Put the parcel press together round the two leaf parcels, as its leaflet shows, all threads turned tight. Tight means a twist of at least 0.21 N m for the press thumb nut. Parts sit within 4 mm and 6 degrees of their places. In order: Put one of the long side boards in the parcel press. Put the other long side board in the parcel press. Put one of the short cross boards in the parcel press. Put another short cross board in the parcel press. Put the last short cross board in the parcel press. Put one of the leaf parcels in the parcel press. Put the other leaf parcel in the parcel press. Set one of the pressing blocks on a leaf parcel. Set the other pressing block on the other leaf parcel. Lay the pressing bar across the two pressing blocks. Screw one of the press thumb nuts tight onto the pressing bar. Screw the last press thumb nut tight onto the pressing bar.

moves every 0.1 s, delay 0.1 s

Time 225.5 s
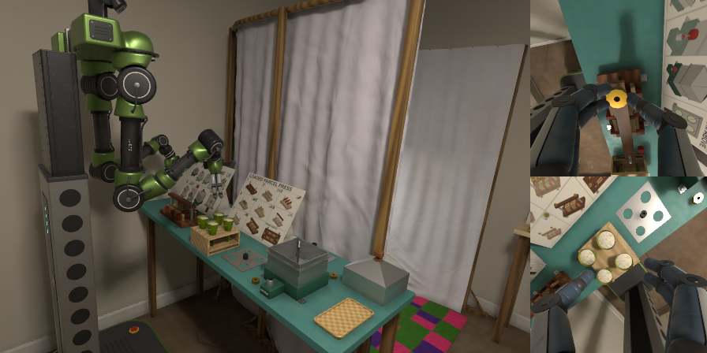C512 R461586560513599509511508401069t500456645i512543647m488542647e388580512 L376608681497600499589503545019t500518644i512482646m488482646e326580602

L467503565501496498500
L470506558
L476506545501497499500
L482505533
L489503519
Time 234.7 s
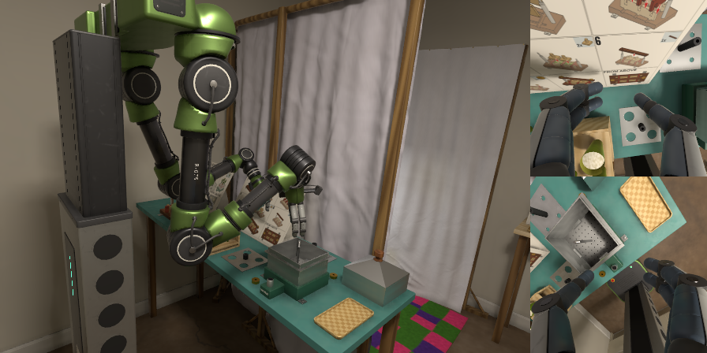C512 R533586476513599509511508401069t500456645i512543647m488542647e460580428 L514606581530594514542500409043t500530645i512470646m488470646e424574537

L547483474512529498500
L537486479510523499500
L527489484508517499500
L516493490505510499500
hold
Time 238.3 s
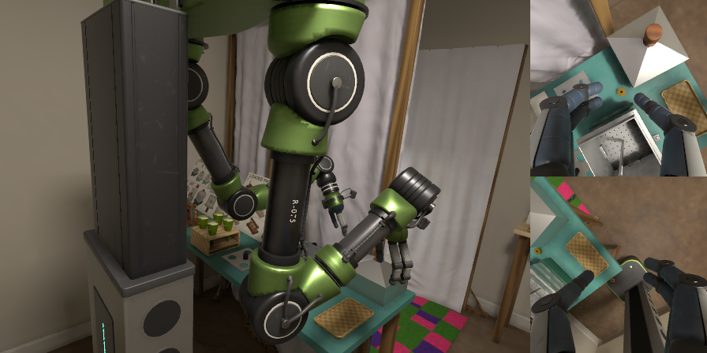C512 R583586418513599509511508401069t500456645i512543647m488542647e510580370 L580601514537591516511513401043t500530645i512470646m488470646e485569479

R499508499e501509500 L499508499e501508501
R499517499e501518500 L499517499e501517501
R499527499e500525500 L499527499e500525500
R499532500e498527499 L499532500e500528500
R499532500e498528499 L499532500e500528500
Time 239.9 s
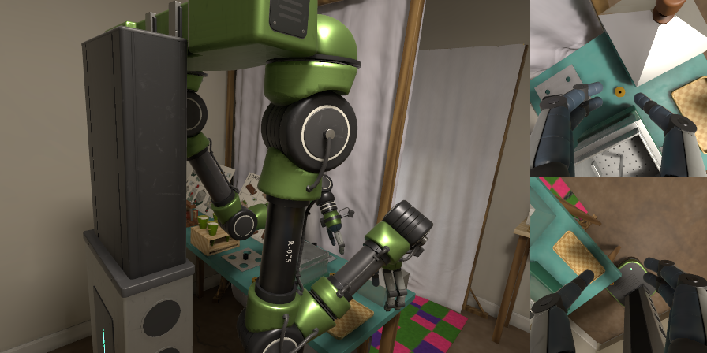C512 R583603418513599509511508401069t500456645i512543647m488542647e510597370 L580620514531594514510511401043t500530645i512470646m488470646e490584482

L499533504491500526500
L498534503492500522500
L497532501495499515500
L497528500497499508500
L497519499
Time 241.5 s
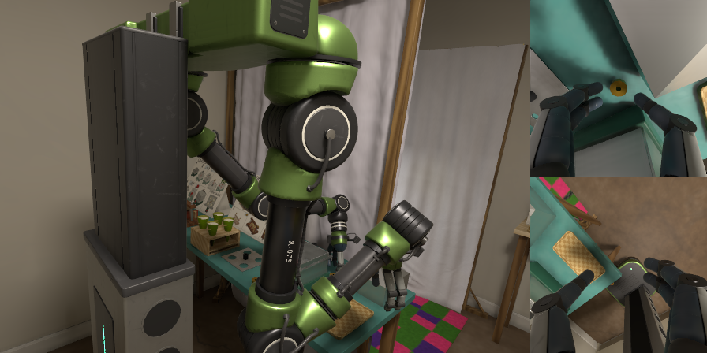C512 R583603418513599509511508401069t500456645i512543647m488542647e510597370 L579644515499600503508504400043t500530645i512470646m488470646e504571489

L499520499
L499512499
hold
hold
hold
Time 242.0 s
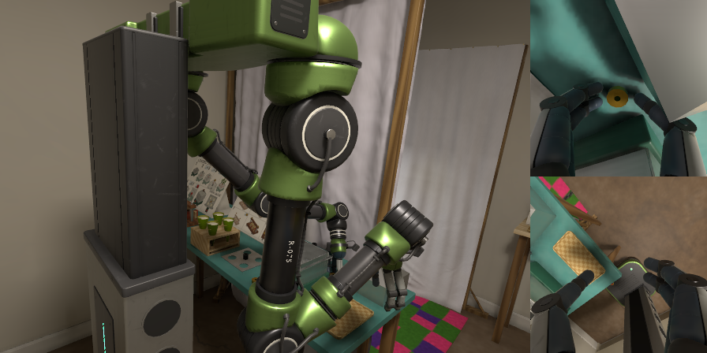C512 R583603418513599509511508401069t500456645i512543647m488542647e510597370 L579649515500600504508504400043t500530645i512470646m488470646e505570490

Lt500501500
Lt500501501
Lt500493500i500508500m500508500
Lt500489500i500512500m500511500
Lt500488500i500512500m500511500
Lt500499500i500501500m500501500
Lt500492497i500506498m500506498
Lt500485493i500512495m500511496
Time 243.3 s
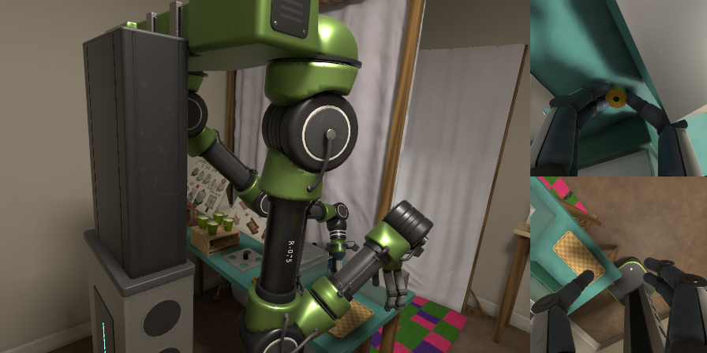C512 R583603418513599509511508401069t500456645i512543647m488542647e510597370 L579650515500600504508504400019t500517643i512481646m488482646e505570490

Lm500515494
hold
hold
L499486500500500499500
L499472500501500498500
L498457499504500493500
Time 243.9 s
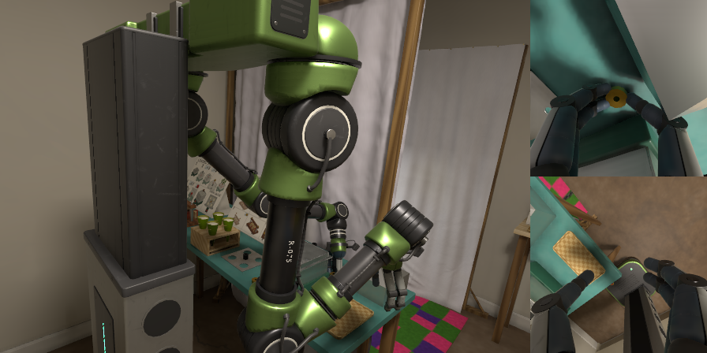C512 R583603418513599509511508401069t500456645i512543647m488542647e510597370 L579646516500600504508504400019t500518643i512481646m488482646e504571489

L496446499508499487500
L491435498510496483500
L484426498509492482500
L472424498505483486500
L461429499500475490500
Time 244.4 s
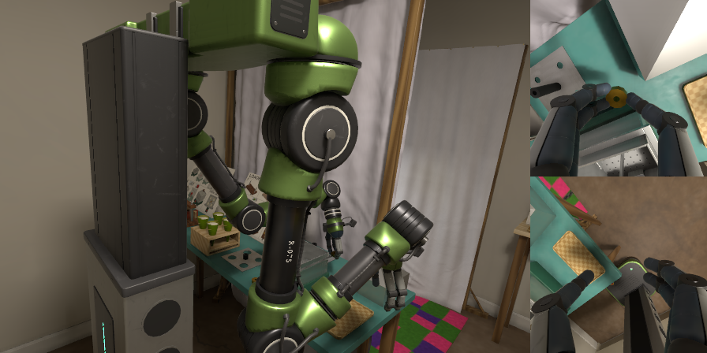C512 R583603418513599509511508401069t500456645i512543647m488542647e510597370 L576621516520597515518511402019t500518643i512481646m488482646e489584482

L451443500496467493500
L444457501492462495500
L441472500489459499500
L440481501487457503500
L440487501486457507500
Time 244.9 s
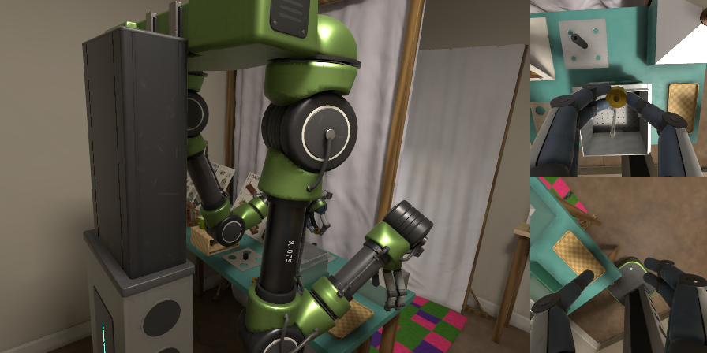C512 R583603418513599509511508401069t500456645i512543647m488542647e510597370 L554604517516598515564501423019t500518643i512481646m488482646e474592477

L441490501485457508500
L441492501486457508500
L441494501488456507500
L440497501492456505500
L440502501496457502500
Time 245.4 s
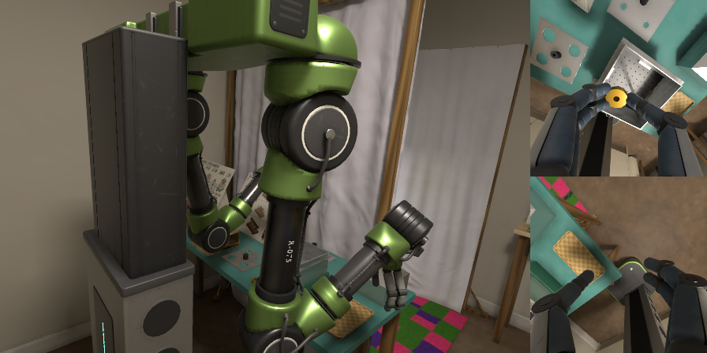C512 R583603418513599509511508401069t500456645i512543647m488542647e511597370 L530601518501600502597499474019t500518643i512481646m488482646e462595472

L446510500498461501500
L455518500499468500500
L469524499500477501500
L481525500500486501500
L490519500
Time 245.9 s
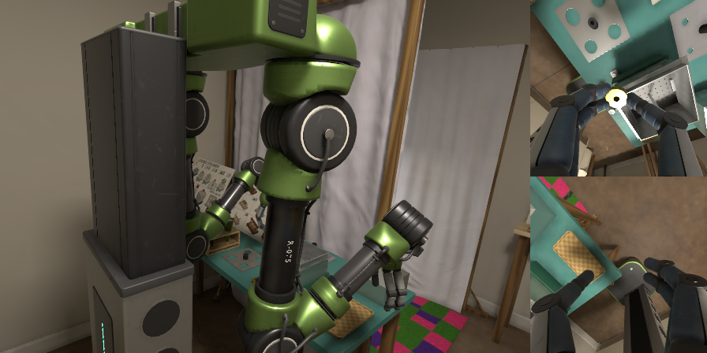C512 R583603418513599509511508401069t500456645i512543647m488542647e511597370 L514608519500600500599500516019t500518643i512481646m488482646e449598459

hold
hold
hold
hold
hold
R499496499e500497500 L500496499t500483494i500518493m500516494e500497500
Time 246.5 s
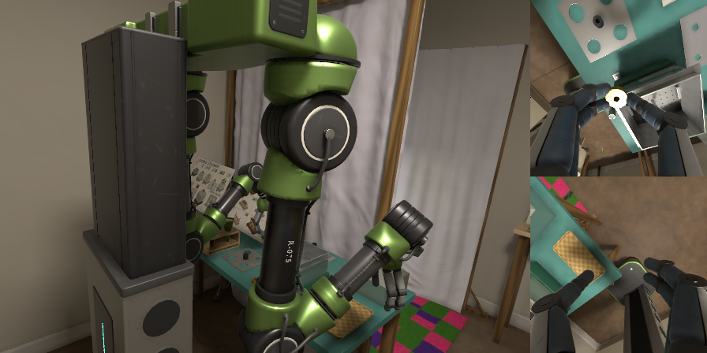C512 R583603418513599509511508401069t500456645i512543647m488542647e511597370 L513611519500600500598500518019t500518643i512481646m488482646e448598458

R499490499e500491500 L500490499e500491500
R499482499e501482500 L499481499e500482500
R500474499e502476501 L499473499e500476501
R500467499e504473502 L499466499e502473502
R499465500e505472502 L499465499e502472503
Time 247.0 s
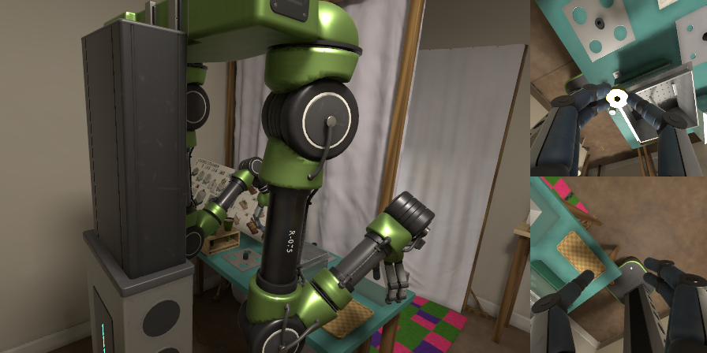C512 R583596418513599509511508401069t500456645i512543647m488542647e511591370 L513603519500600500598500518019t500518644i512482646m488483645e448591458

R499468500e503472501 L500468500e501472502
R499470500e501472500 L500470500e500472501
R499472499e500472500 L499472499e500472500
R499472499e500472500 L499472499e500472499
R499472499e500472500 L499471499e500472500
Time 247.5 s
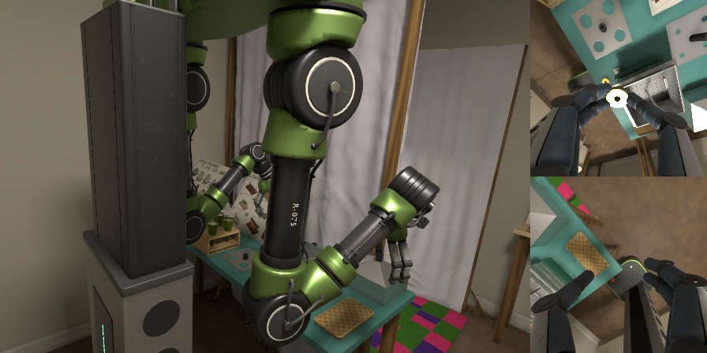C512 R583583418513599509511508401069t500456645i512543647m488542647e512579370 L513591519500600500598500518019t500518644i512482646m488483645e448580458

R499471499e500472500 L499471499e500472500
R499472499e500472500 L499471499e500472500
R499472499e500472500 L499472499e500472500
R499474499e499472500 L499473500e499472499
R499478499e496472498 L499477500e498472497
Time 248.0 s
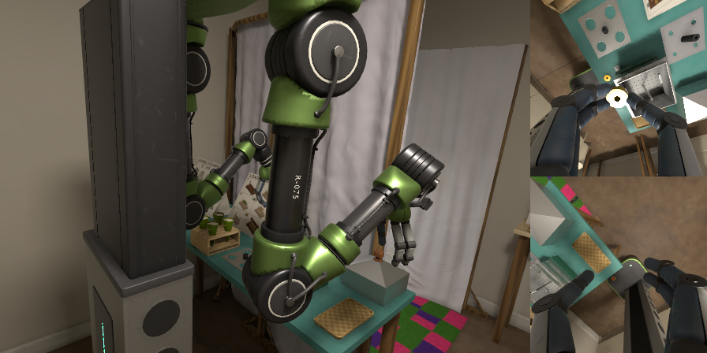C512 R583572418513599509511508401069t500456645i512543647m488542647e512568370 L513580519500600500598500518019t500518644i512482646m488483645e448568458

R499485499e496478498 L499484499e498479497
L499492499
hold
hold
hold
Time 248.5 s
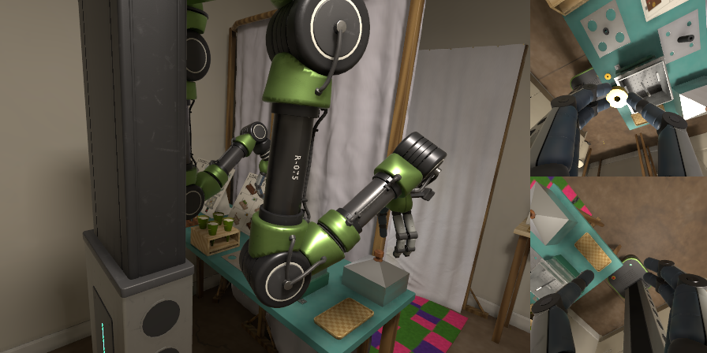C512 R583569418513599509511508401069t500456645i512543647m488542647e510563370 L513576519500600500598500518019t500518644i512482646m488483645e448563458

hold
B500503500
B500507500
B500513500
B500518500
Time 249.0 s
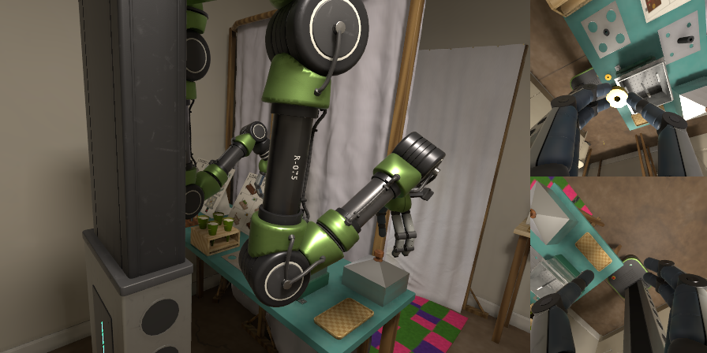C512 R581569420513599509511508401069t500456645i512543647m488542647e508563372 L511576520500600500598500518019t500518644i512482646m488483645e446563460

R497498502 B500524500
B500529500
B500534500
B500538500
B500542500
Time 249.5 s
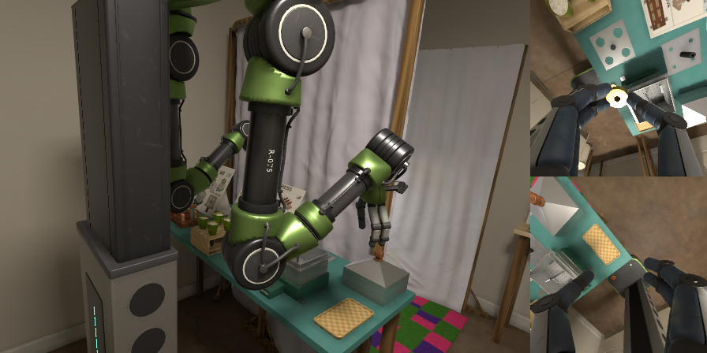C512 R570568433513599509511508401069t500456645i512543647m488542647e498563385 L500576533500600500598500518019t500518644i512482646m488483645e435563473

B500546500
B500550500
B500554500
B500557500
B500560501
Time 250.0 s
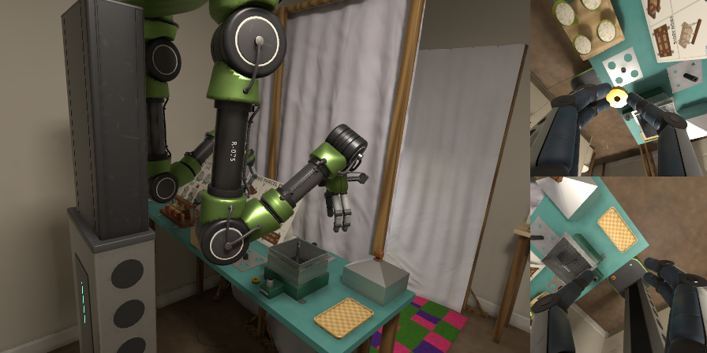C512 R552568454513599509511508401069t500456645i512543647m488542647e479563406 L481576555500600500598500518019t500518644i512482646m488483645e416563494

B500563501
B500566500
B500567500
B500568500
B501569500
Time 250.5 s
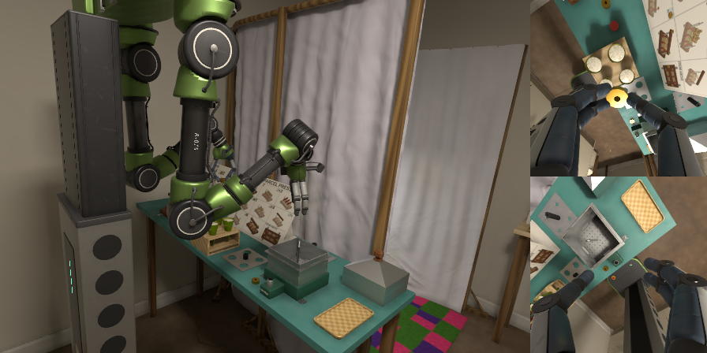C512 R528568482513599509511508401069t500456645i512543647m488542647e455563434 L457576582500600500598500518019t500518644i512482646m488483645e392563521

B501570500
B500570500
B500570500
B500569500
B500568500
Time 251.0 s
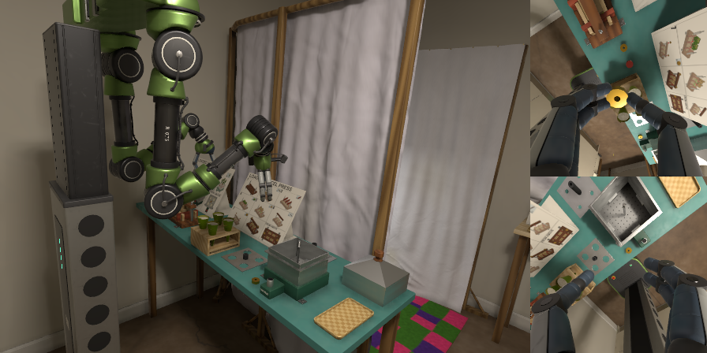C512 R502568511513599509511508401069t500456645i512543647m488542647e430563463 L432576612500600500598500518019t500518644i512482646m488483645e367563551

B500567501
B500565501
B500563500
B500560500
B500557500
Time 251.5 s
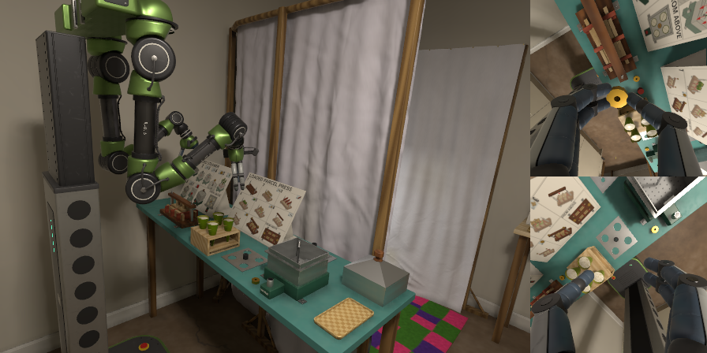C512 R479568539513599509511507401069t500456645i512543647m488542647e407563490 L408576639500600500598500518019t500518644i512482646m488483645e344563577

B500554500
B500550500
B500546500
B500542500
B500538500
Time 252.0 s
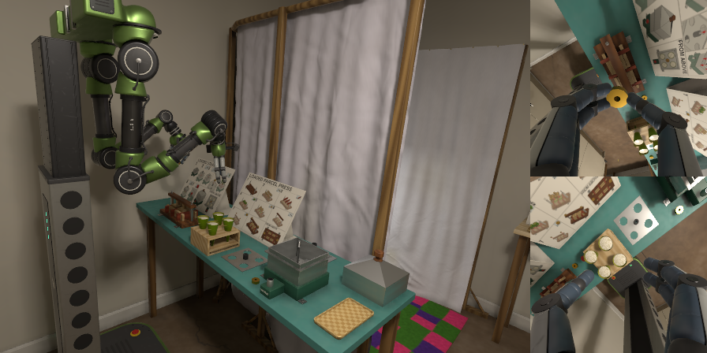C512 R461568559513599509511507401069t500456645i512543647m488542647e389563510 L390576659500600500598500518019t500518644i512482646m488483645e326563598

B500533500
B500528500
B500523500
B500518500
B500513500
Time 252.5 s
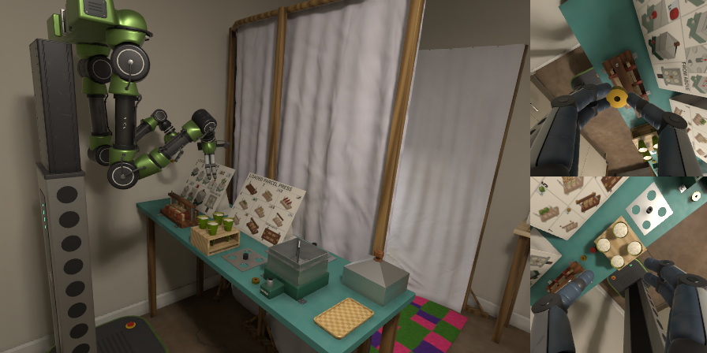C512 R451568570513599509511507401069t500456645i512543647m488542647e379563521 L381576670500600500598500518019t500518644i512482646m488483645e316563609

B500508500
hold
hold
hold
hold
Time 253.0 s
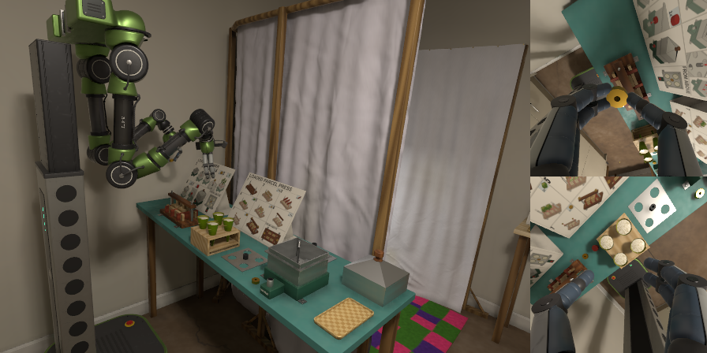C512 R450568571513599509511508401069t500456645i512543647m488542647e378563523 L380576671500600500598500518019t500518644i512482646m488483645e315563610

hold
hold
L499514500
L500531499500500501500
L500554499
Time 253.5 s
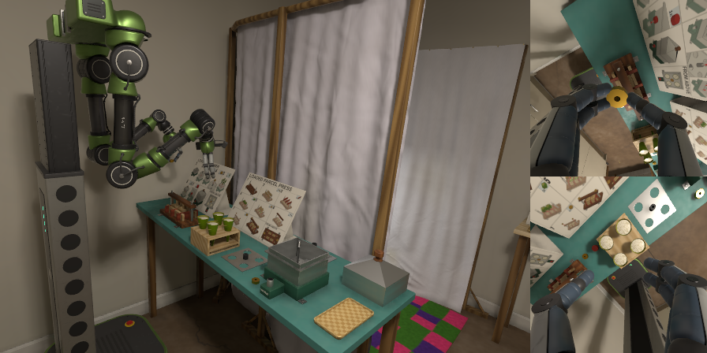C512 R450568571513599509511508401069t500456645i512543647m488542647e378563523 L380580672500600500598500518019t500518644i512482646m488483645e314563609

L501570499500500502500
L500578499500500502500
L500575499
L499562498500500501500
L499547499
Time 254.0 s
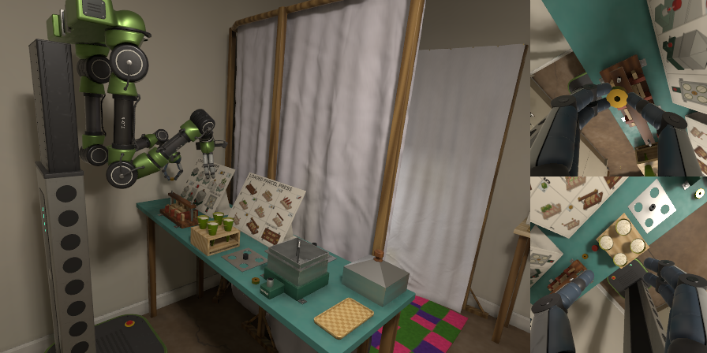C512 R450568571513599509511508401069t500456645i512543647m488542647e378563523 L380608672497600499598503518019t500519644i512482646m488483645e309563604

L499528499
L499514499
hold
hold
hold
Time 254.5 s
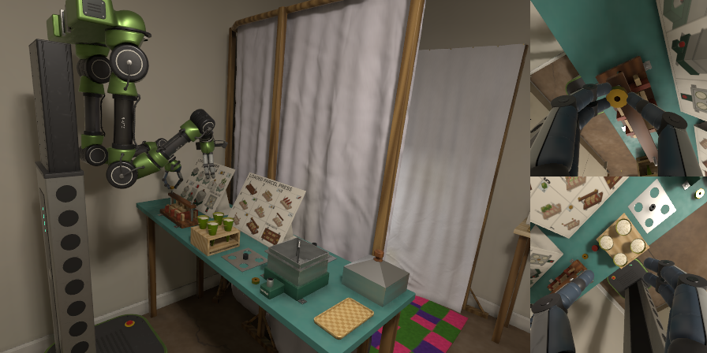C512 R450568571513599509511508401069t500456645i512543647m488542647e378563523 L380615671497600499598503518019t500519644i512482646m488483645e309563603

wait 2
L499500499
L499503498
L499505498
L500506498
L500507499
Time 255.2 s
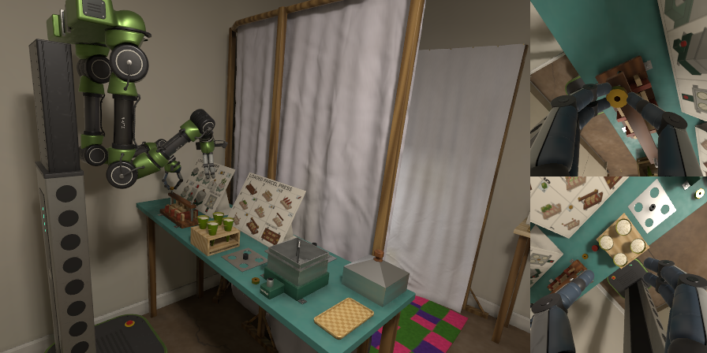C512 R450568571513599509511508401069t500456645i512543647m488542647e378563523 L380617671497600499598504518019t500519644i512482646m488483645e309563603

L500507499
L499507499
L499507499
L499507499
L499507499
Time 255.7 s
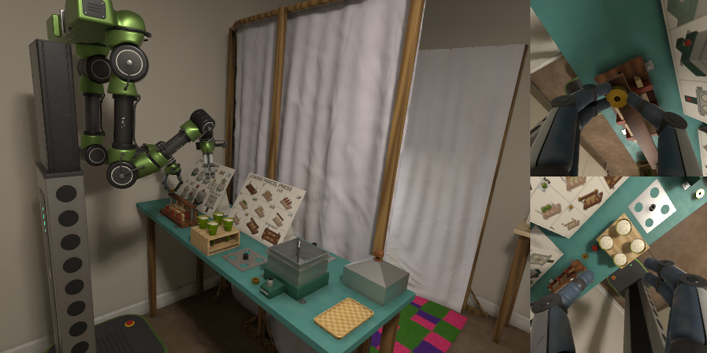C512 R450568571513599509511508401069t500456645i512543647m488542647e378563523 L380620671497600499598504518019t500519644i512482646m488483645e309563603

L499506499
hold
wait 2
L498503499t500484494i500514495m500513495
L496503499t500493498i500506498m500505498
L493503499t500501500i500499500m500499500
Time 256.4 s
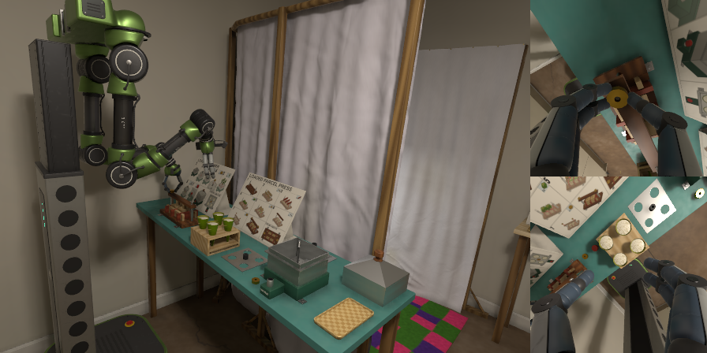C512 R450568571513599509511508401069t500456645i512543647m488542647e378563523 L380621671497600500598503518019t500519644i512482646m488483645e309563603

L490503496t500502500i500498500m500498500
L485500487t500502499i500496500m500496500
L481496477t500501499i500495500m500495500
L474495474t500506500i500489501m500488501
L469496479t500504500i500489501m500488502
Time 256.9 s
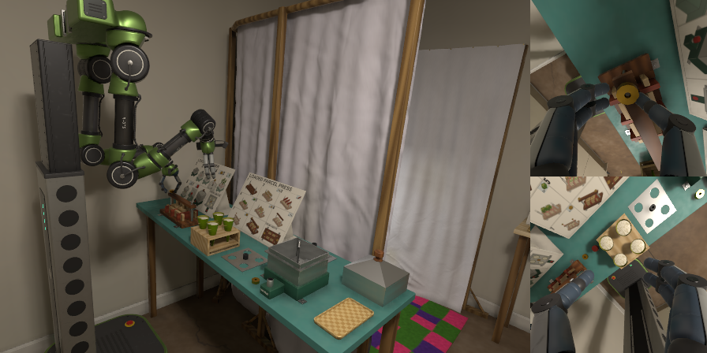C512 R451568571513599509511508401069t500456645i512543647m488542647e378563523 L376620666497600499598503518039t500534646i512477646m488478645e304562597

L469498496t500502499i500491500m500490501
L474499512i500495500
L486500526i500497500m500497500
L499500534
L514500532t500503501
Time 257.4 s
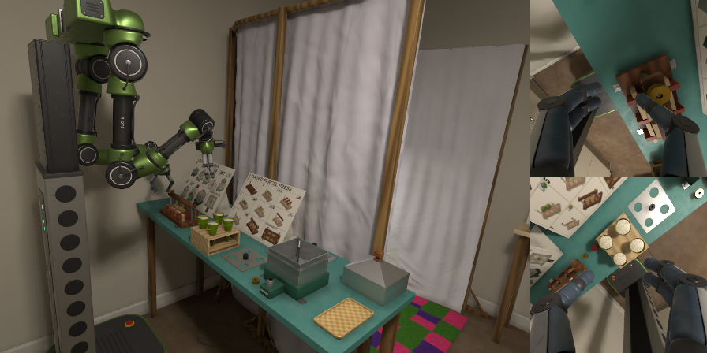C512 R450568571513599509511508401069t500456645i512543647m488542647e378563523 L367620669497600499598503518045t500529644i512468646m488468646e305561595

L524501522t500507502
L528501504t500510502
L525500486t500511502
L513499472t500508501
L500499466
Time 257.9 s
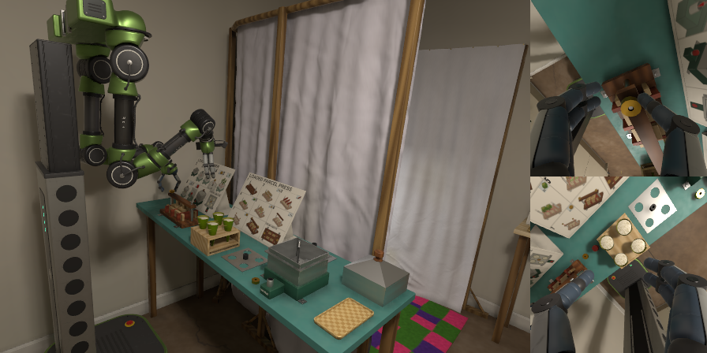C512 R451568572513599509511507401069t500456645i512543647m488542647e378563523 L376620671496600499598504518054t500538646i512467646m488467646e307562600

L486499471t500498500
L476500481t500495499
L474500498t500493499
L476500513t500494499
L487500526t500494500
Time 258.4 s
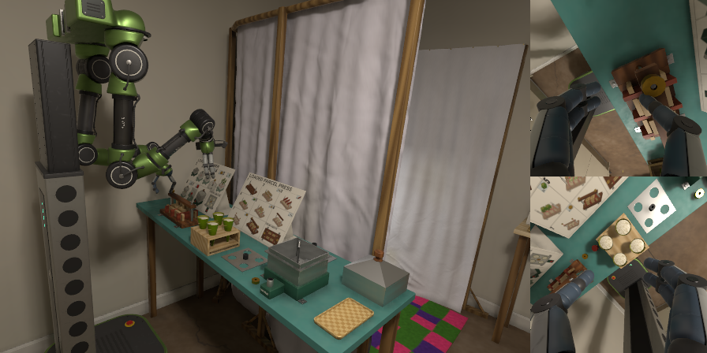C512 R450568571513599509511508401069t500456645i512543647m488542647e378563523 L368620665497600499598503518051t500535645i512467646m488467646e302561593

L499500534t500496500
L513500531t500501501
L524501522t500505501
L528500505t500508501
L525500487t500511502
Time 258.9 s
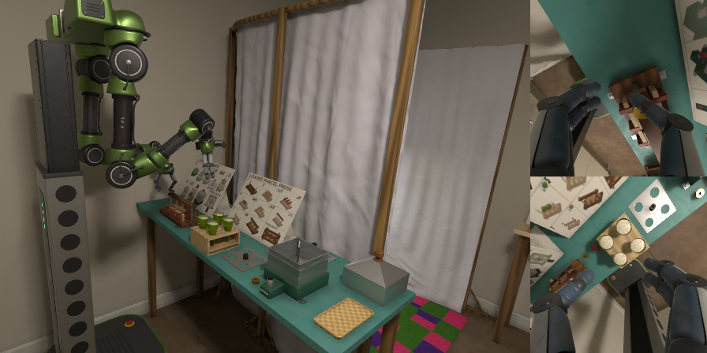C512 R450568572513599509511507401069t500456645i512543647m488542647e378563523 L372620675497600499598503518042t500527644i512467646m488467646e308562600

L514500473t500511501
L501500464t500508501
L486499468
L476499479t500499500
L473500497t500496500
